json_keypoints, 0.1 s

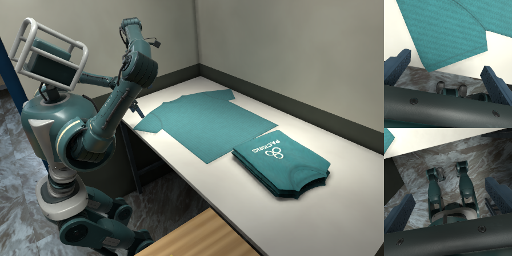R 348 -56 1223, 0 0 -100, 0 -100 0, 110. L 428 288 905, 34 -8 -94, 1 -100 9, 110. Base. Camera -66 -1036 1640, 46 71 -53, 81 -58 -9
{"right": {"points": [348.3, -55.7, 1343.4, 348.4, 9.4, 1223.5, 348.3, -120.6, 1223.4]}, "left": {"points": [387.9, 297.7, 1017.8, 428.8, 223.4, 910.9, 428.0, 352.9, 899.6]}, "base": [0.0, 0.0, 0.000]}

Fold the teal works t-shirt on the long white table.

{"right": {"points": [348.3, -55.8, 1343.2, 348.4, 9.3, 1223.3, 348.3, -120.7, 1223.2]}, "left": {"points": [387.2, 294.0, 1013.2, 426.7, 224.3, 902.8, 427.6, 354.2, 897.6]}, "base": [0.0, -0.1, 0.000]}
